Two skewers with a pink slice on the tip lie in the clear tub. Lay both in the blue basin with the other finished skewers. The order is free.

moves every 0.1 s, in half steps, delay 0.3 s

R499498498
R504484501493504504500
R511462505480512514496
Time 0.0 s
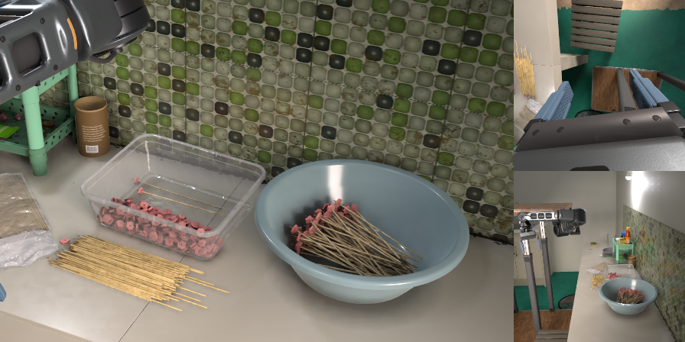C532 R441626374527596508489512401094e459570452

R520436513464524522500
R526412521448536527489e496590622
R530398530438544528500e492622621
R532394536432550525492e487634598
R531394542427550520500e488642569
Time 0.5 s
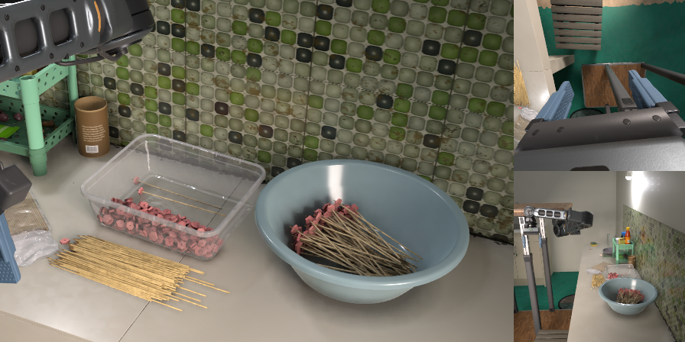C532 R445616376515598487476491403087e459576464

R530398548424548517491e485640539
R530402554425548515500e489630510
R529406558423546511491e493618486
R524410563422544510500e495608470
R518414564422544510492e499590452
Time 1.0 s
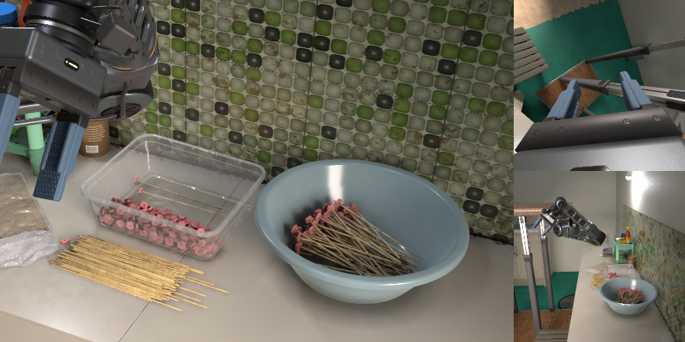C532 R453588387478569431448432448066e456610487

R513424567422546508500e502582439
R507430567422546506494e506566430
R498436569422546506500e506558423
R492442570422548506494
R489450573422550506500
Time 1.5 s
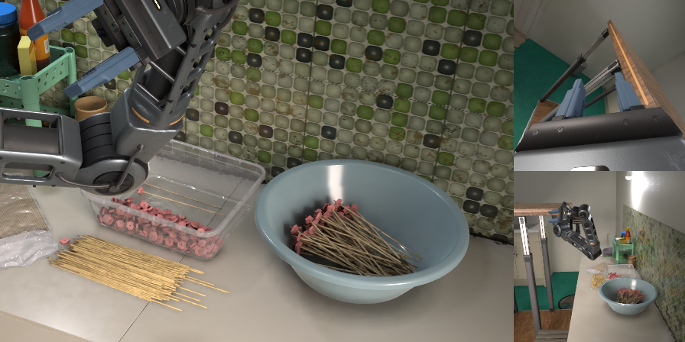C532 R459568403445515418447417520050e455636478

R488458577423550504496
R487466581423550504500
R488476586425550505496
R493488589424552507500
R499498590422552506500
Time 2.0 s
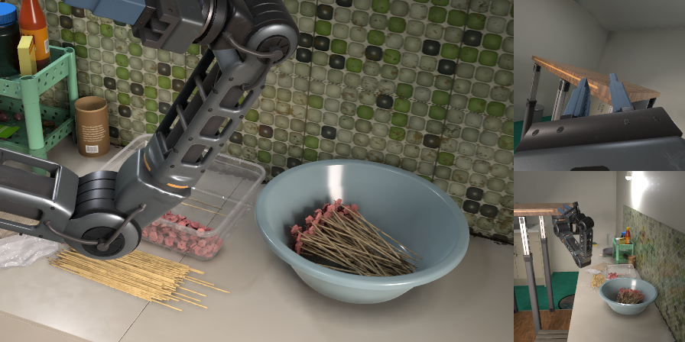C532 R457553426415461463478462590034e456648457

R506508588422552506500e492504395
R510518587424552507500e490496395
R515528584424552507500
R518538582424552509500
R518544580424552509500
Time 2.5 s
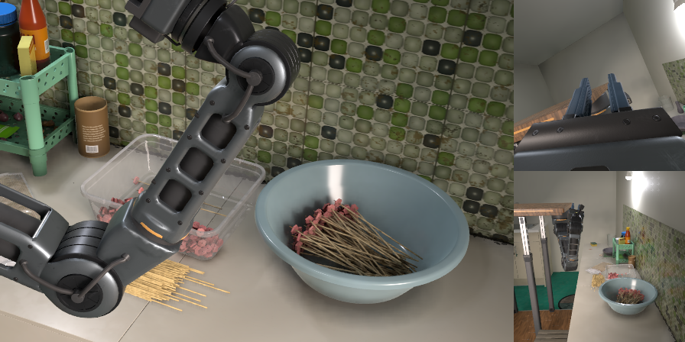C532 R458552451417456534522530593030e455652433

R517550578424552509500
R513558575424552509500
R509564574424552509500
R507572574423552511500
R505580573425552511500
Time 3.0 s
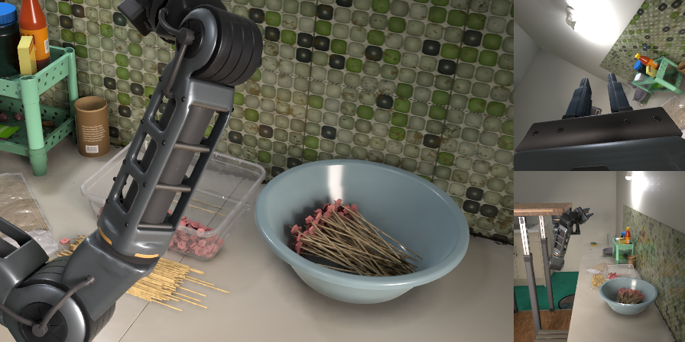C532 R462565475448494585548580535030e452647410

R505590575426554509500
R507600576426554507500
R510606572431554504500
R513608565436554501500e528396531
R517610559439554498500e534404557
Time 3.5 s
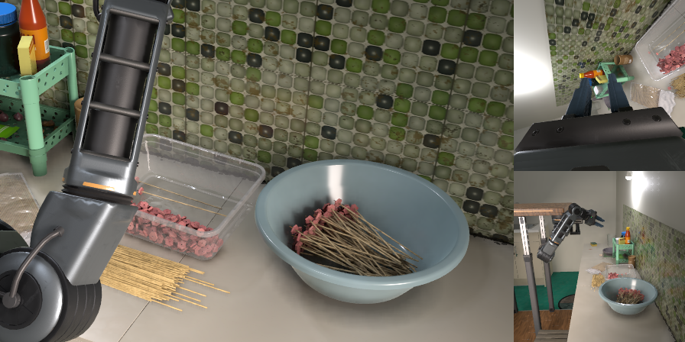C532 R465587496487552584537581455030e452629394

R520612556444554493500
R521612552448550486500
R521610548453546481500
R522610544457542475500
R521610542460540470500
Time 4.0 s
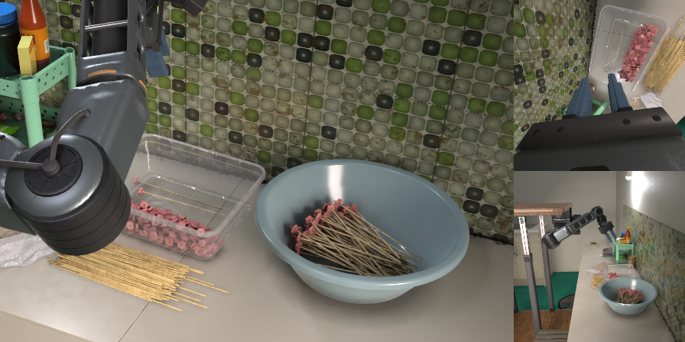C532 R469619514519589541502542409030e460604405

R519606541463536467500e511470636
R519604540465532465500e498460647
R521588534471526466500e490474639
R518572529476522470500e486496622
R513554522483516477500e483498597
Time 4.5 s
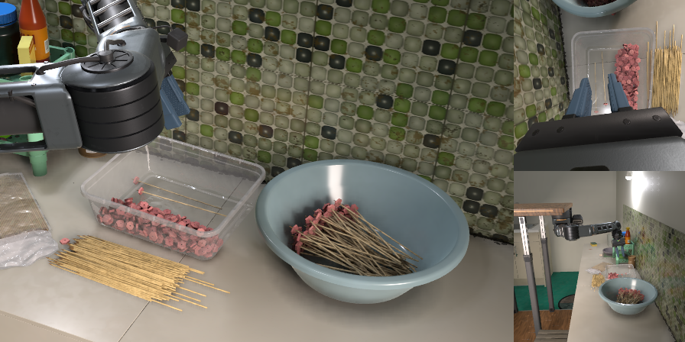C532 R475650527548588495473509404030e466594438

R509534514488512483500e483496572
R504516507
R500504502497502495500
hold
R498496500500500500500
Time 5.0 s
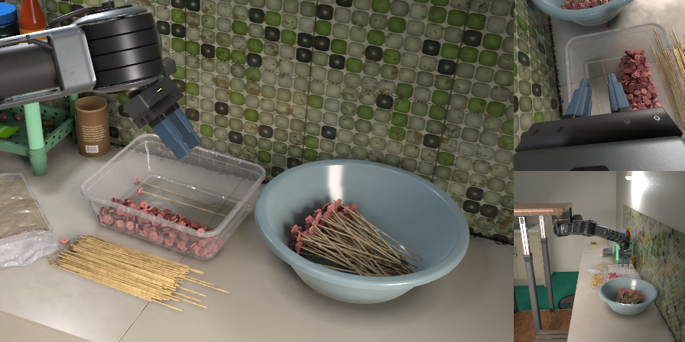C532 R479667533563573471458500409030e462590467

R498496500502500500497
R503508495
R509526488499498498500
R515546481497494495500
R518562477497488493500
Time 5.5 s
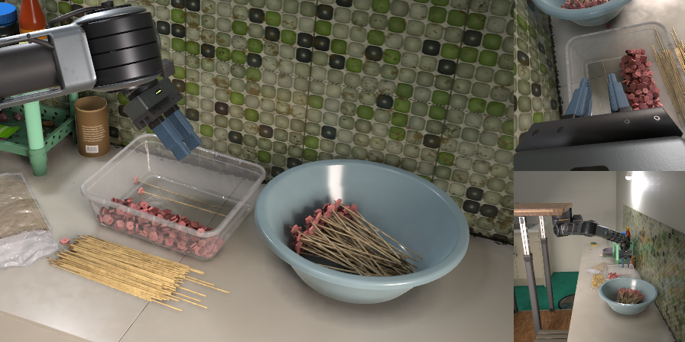C532 R479667533563572471458500409030e462591469

R517566479497488493497
R514562483499492494500
R509548488499496496500
R504536491
R501520494
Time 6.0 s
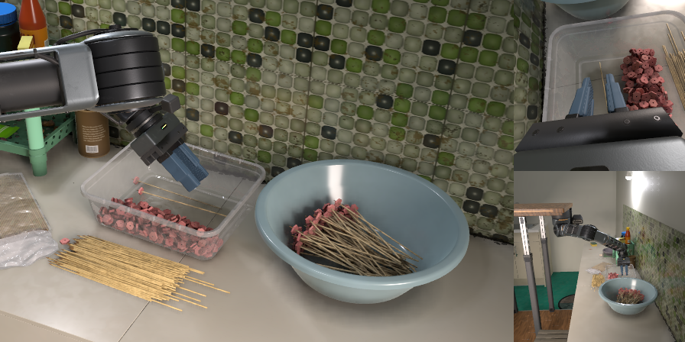C532 R483682529568568474464500407024e463598467

R501506496
hold
hold
hold
hold
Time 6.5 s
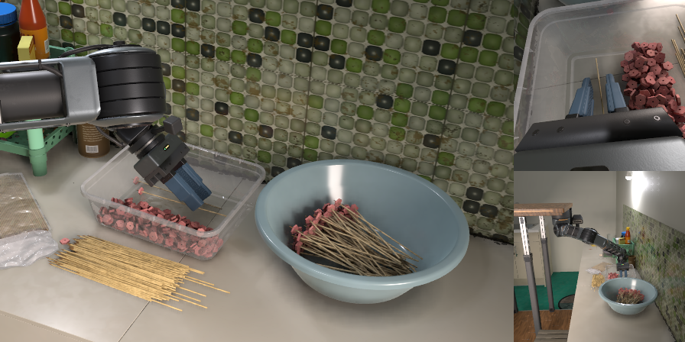C532 R485690527569567474465500406024e463604467

R498494500
R498492500
hold
R499496498
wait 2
R498498500
R498502500
R499506498500498498500
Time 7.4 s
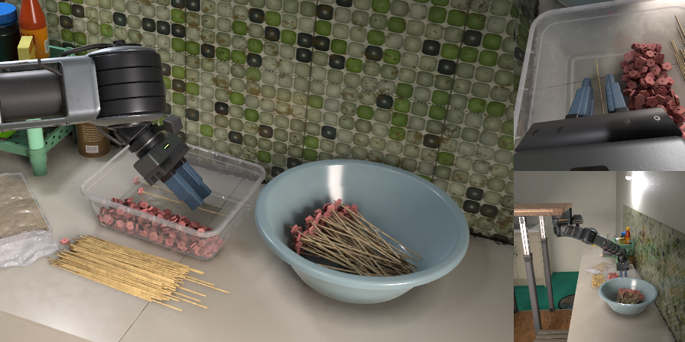C532 R485689527569567474465500406024e463603467

R499508498
R499508498500498500500
R498508500
R498508500
R498508500
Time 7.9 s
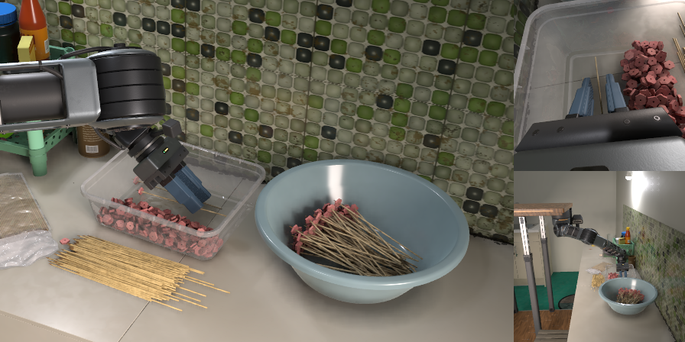C532 R485691527570567475466500406024e463604467

R498508500
R499496498
hold
hold
hold
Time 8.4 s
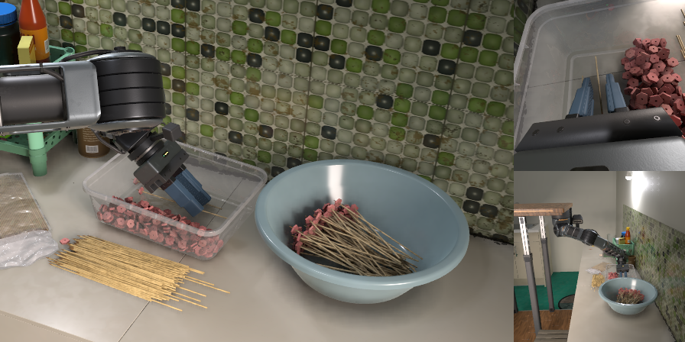C532 R485693527570567475467500406024e463606468

R498496500
hold
R498496500500500500476
hold
hold
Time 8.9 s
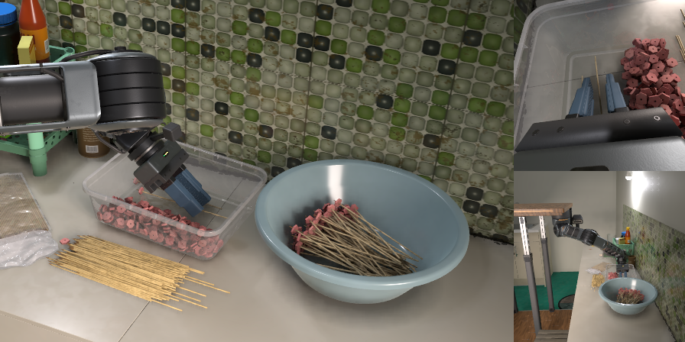C532 R485693527570567475467500406024e463606467

hold
hold
hold
hold
hold
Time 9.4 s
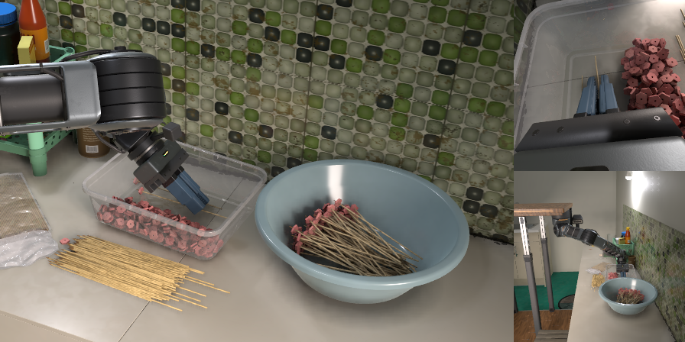C532 R485693527570567475467500406004e463605467

R499492498
R499482498
R498466500
R500452500
R500446498
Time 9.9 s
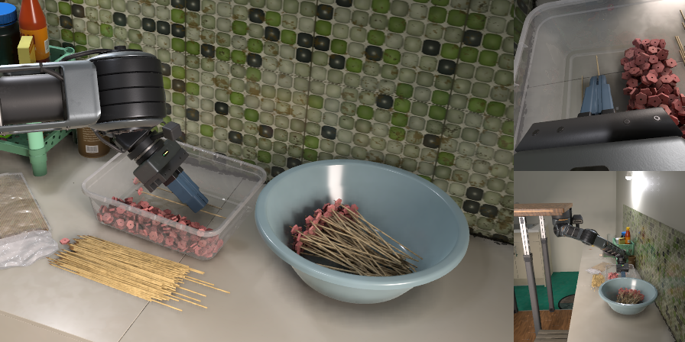C532 R485693527570567475467500406001e463605467

R499448498
R498458500
R498478500
hold
hold
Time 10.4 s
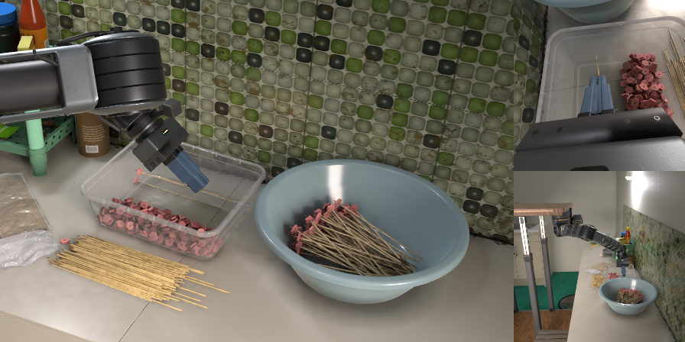C532 R485682527570567475467500406001e464598465

hold
hold
hold
hold
hold
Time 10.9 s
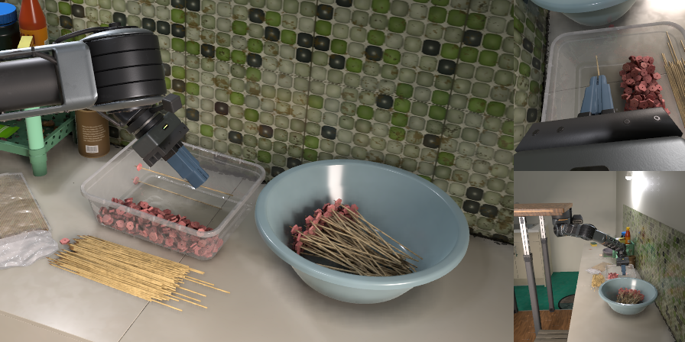C532 R485679527570567475467500406001e463596465

hold
hold
hold
hold
hold
hold
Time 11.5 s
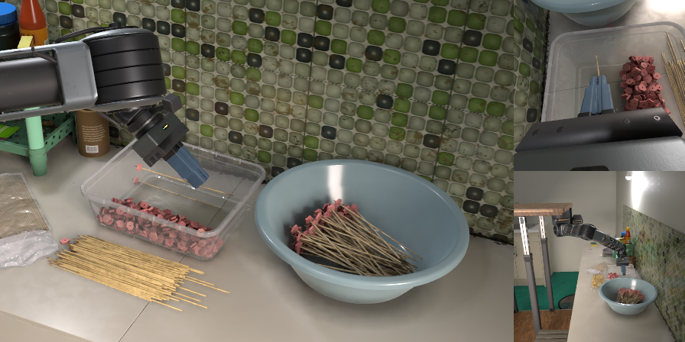C532 R485679527570567475467500406001e463596465

R499472498
R501444496
R510420492500502498500
R524408485500506498500
R546418470500512498500
R568436456499518498500
R584458448498520500500
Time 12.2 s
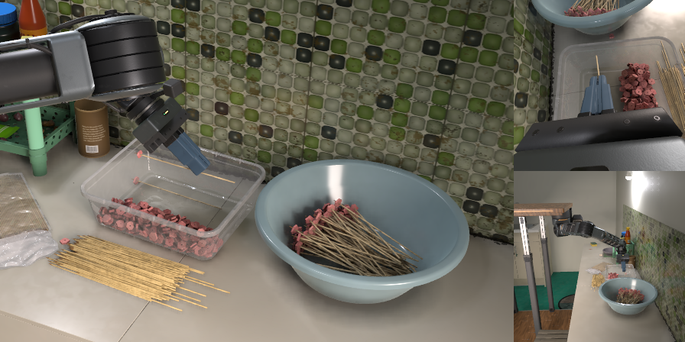C532 R485672526570567475467500406001e463590462

R589472445500522500500
R591484444500522498500
R589490443500520498500
R589494443500520500500
R591496445500520500500
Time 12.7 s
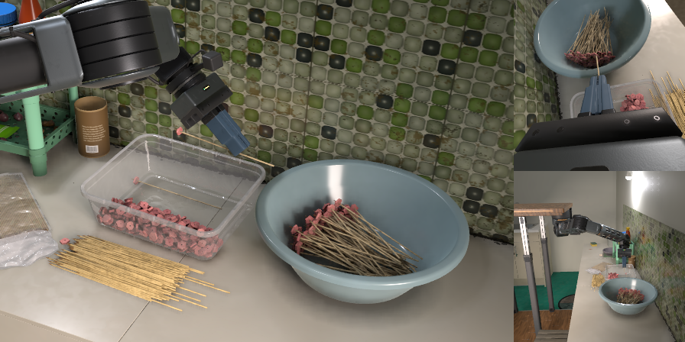C532 R505655515566566464452500412001e463582453

R591500445500520498500
R589506445500520498500
R587512445500518498500
R586518448500518500500
R581532453500516500500
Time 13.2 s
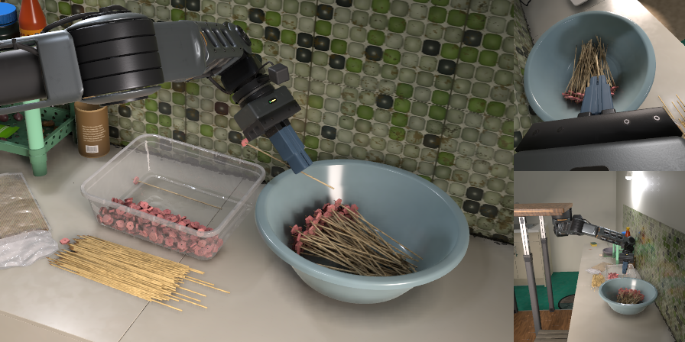C532 R527654503558566453437500422001e464587450

R569546459499512498500
R548558470499506498500
R528562484
R514558493
R504548499
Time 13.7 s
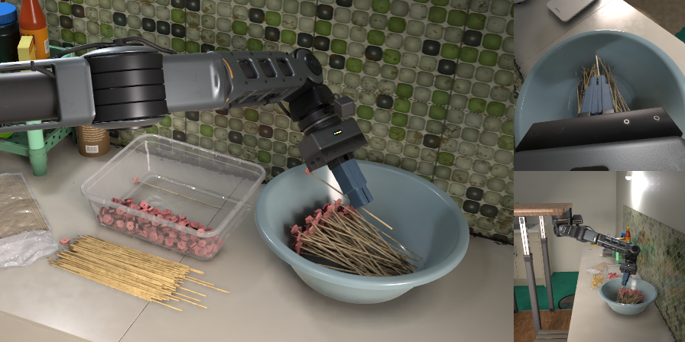C532 R551661489549566443425500434001e465600457

R498532501
R498518500500500498513
R498508500
hold
hold
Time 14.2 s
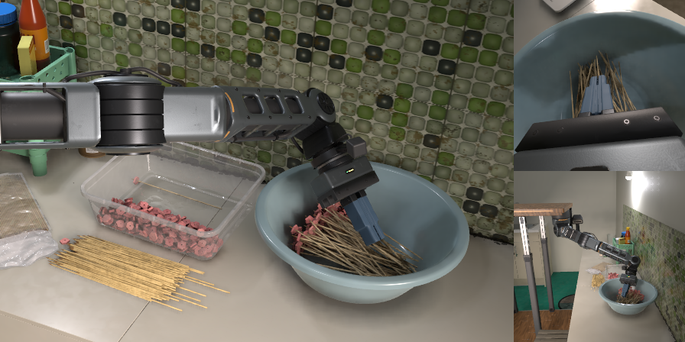C532 R557677486548566442423500436001e464611462

hold
hold
hold
hold
hold
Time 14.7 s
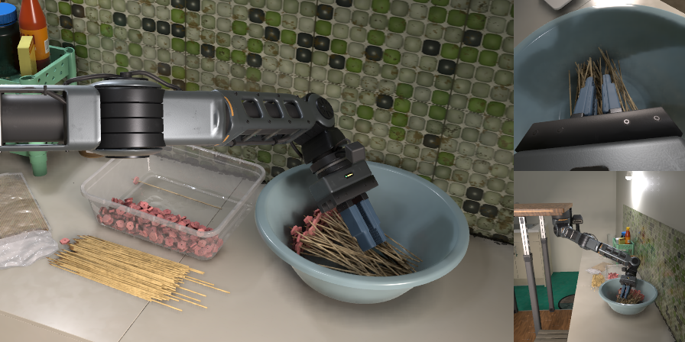C532 R558679486549566442423500436014e464612463

hold
hold
hold
hold
hold
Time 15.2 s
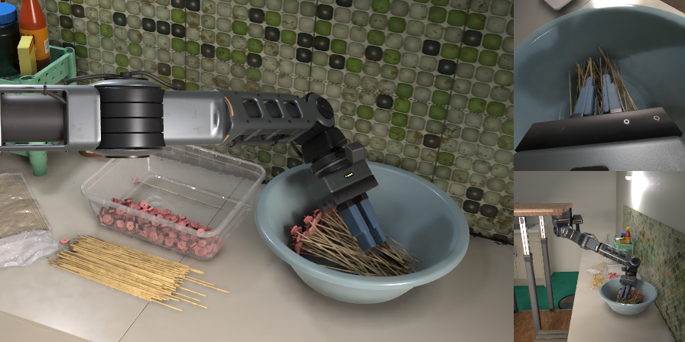C532 R558679486549566442423500436014e464612463

hold
hold
hold
hold
hold
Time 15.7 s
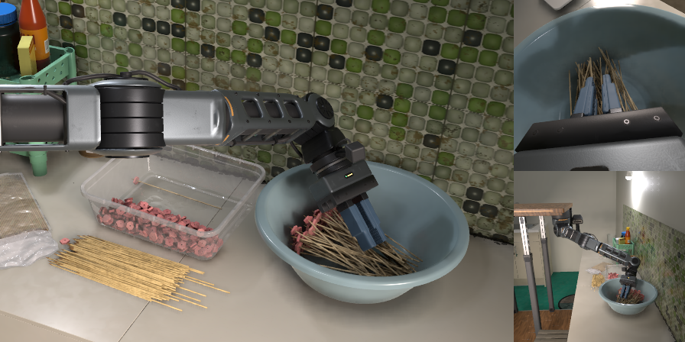C532 R558679486549566442423500436014e464612463

hold
hold
hold
hold
hold
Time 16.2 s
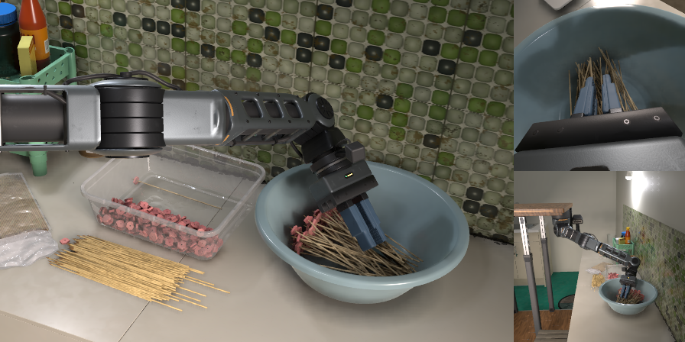C532 R558679486549566442423500436014e464612463

hold
hold
hold
hold
hold
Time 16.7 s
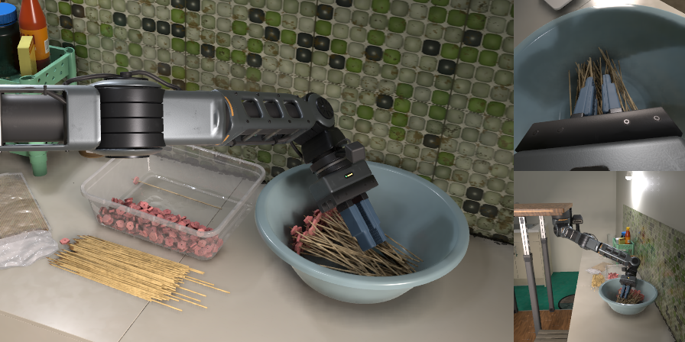C532 R558679486549566442423500436014e464612463

hold
hold
hold
hold
hold
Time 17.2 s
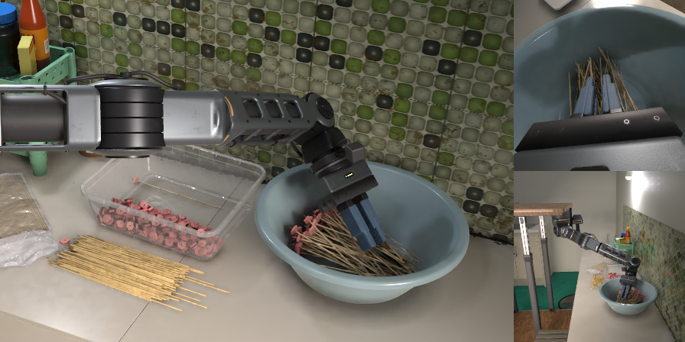C532 R558679486549566442423500436014e464612463

hold
hold
hold
hold
hold
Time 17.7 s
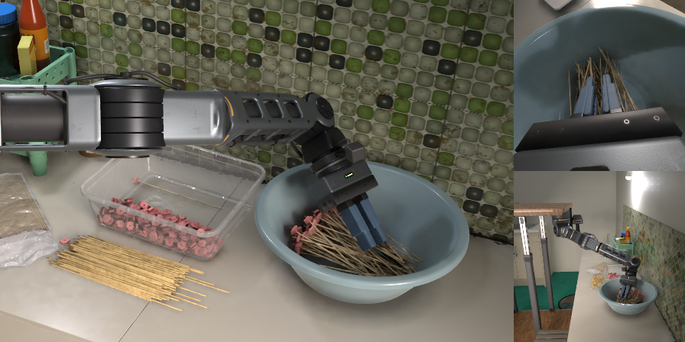C532 R558679486549566442423500436014e464612463

hold
R494470501
R489444504
R474422512
R455416524501500502500
